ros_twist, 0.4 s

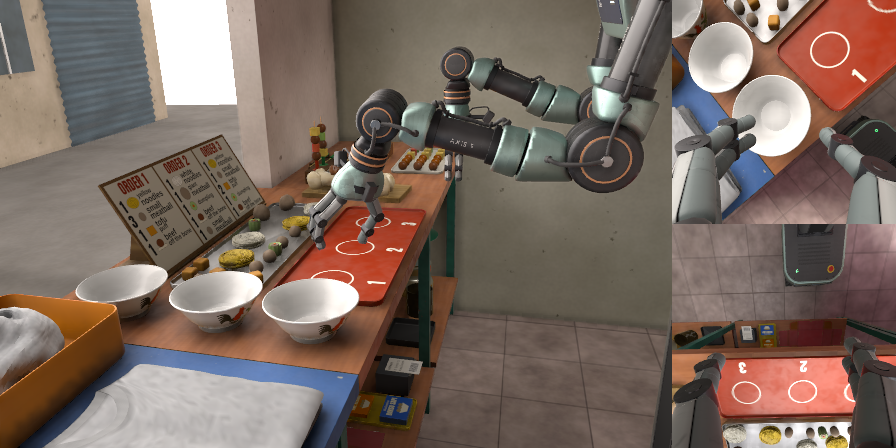R 389 -223 1041, 0 0 -100, 0 100 0, 126, tips 0 -75 146, 12 74 147, -12 74 147. L 552 216 1024, 38 -14 -92, -71 -68 -19, 70, tips 0 49 146, 12 -39 147, -12 -39 147. Base. Camera 283 1120 1380, 27 -90 -33, -96 -27 -5

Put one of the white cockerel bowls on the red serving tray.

right_twist: {linear: {x: 0.000, y: 0.000, z: 0.000}, angular: {x: 0.00, y: 0.00, z: 0.00}}
right_gripper: {position: 0.126}
right_thumb: {thumb_x: 0.000, thumb_y: 0.000, thumb_z: 0.000}
right_index: {index_x: 0.000, index_y: 0.000, index_z: 0.000}
right_middle: {middle_x: 0.000, middle_y: 0.000, middle_z: 0.000}
left_twist: {linear: {x: -0.052, y: 0.059, z: -0.072}, angular: {x: 0.37, y: -0.73, z: -0.99}}
left_gripper: {position: 0.042}
left_thumb: {thumb_x: 0.000, thumb_y: -0.034, thumb_z: 0.000}
left_index: {index_x: 0.000, index_y: 0.022, index_z: 0.000}
left_middle: {middle_x: 0.000, middle_y: 0.022, middle_z: 0.000}
cmd_vel: {linear: {x: 0.000, y: 0.000}, angular: {z: 0.000}}
